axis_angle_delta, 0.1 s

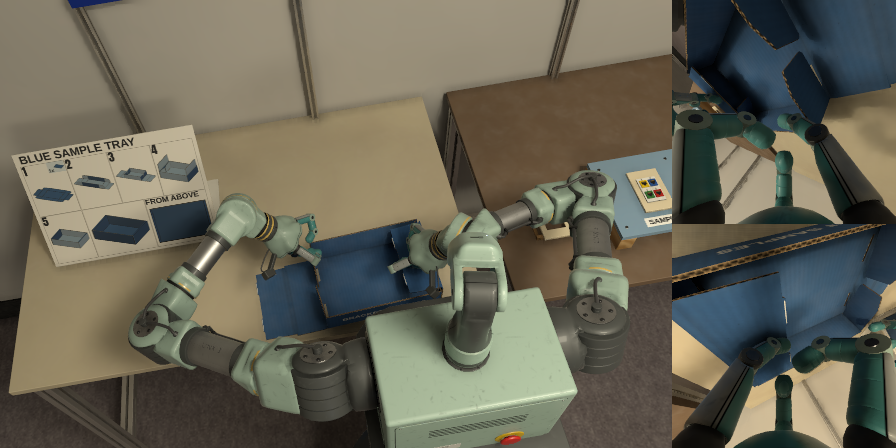R 391 10 83, 35 40 -85, 50 68 53, 10, tips 0 0 146, 16 9 108, -17 9 108. L 447 204 93, -2 -60 -80, 2 80 -60, 9, tips 0 0 147, 16 -9 108, -17 -9 108. Base. Camera -305 171 1335, 55 -1 -84, -15 -99 -8

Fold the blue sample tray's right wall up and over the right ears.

right position: 0.0 0.0 -0.1; gripper: 1.3; thumb: 0.0 -0.6 0.3; index: 0.0 0.0 0.0; middle: 0.0 0.0 0.0
left position: -0.3 -0.3 -2.4; rotation: 0.38 -0.65 0.66 0.3; gripper: 0.9; thumb: 0.0 0.0 0.1; index: 0.0 0.0 0.0; middle: 0.0 0.0 0.1
base: 0.0 0.0 0.0
